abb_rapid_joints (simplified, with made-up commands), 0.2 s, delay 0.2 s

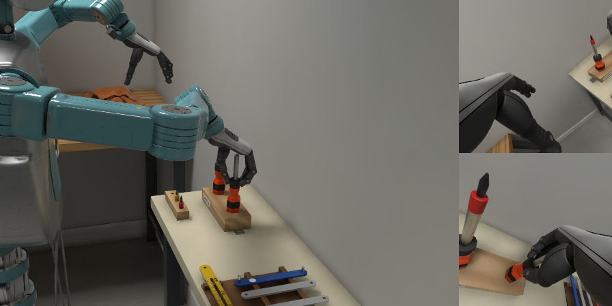R joints 89 24 -92 96 46 -88 95, 559 -104 121, 0 0 -100, 94 -35 0, 18, tips 15 31 124, 24 63 125, 7 65 126. L joints 126 67 -97 135 78 -82 69, 420 246 292, 0 0 -100, -100 0 0, 96, tips 15 12 123, 21 -106 124, 4 -106 125. Torso joints 320. Base. Camera 91 -1351 705, 32 88 -36, 94 -33 3
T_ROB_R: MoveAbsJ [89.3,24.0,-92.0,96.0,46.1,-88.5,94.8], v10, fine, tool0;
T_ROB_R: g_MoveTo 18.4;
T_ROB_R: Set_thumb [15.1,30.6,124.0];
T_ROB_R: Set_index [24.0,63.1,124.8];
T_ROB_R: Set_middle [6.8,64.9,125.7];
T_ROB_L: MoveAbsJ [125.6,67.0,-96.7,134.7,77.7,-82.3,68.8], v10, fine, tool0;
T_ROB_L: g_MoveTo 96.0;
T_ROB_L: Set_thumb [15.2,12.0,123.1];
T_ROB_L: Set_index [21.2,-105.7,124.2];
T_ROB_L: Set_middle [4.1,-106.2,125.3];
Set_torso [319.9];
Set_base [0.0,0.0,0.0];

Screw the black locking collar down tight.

T_ROB_R: MoveAbsJ [91.9,5.2,-95.5,67.2,61.8,-109.7,133.5], v600, fine, tool0;
T_ROB_R: g_MoveTo 3.6;
T_ROB_R: Set_thumb [16.1,43.1,120.4];
T_ROB_R: Set_index [22.9,59.1,123.4];
T_ROB_R: Set_middle [6.3,56.4,122.7];
T_ROB_L: MoveAbsJ [125.6,66.9,-96.7,134.7,77.7,-82.3,68.8], v10, fine, tool0;
Set_base [-0.2,-0.2,0.0];
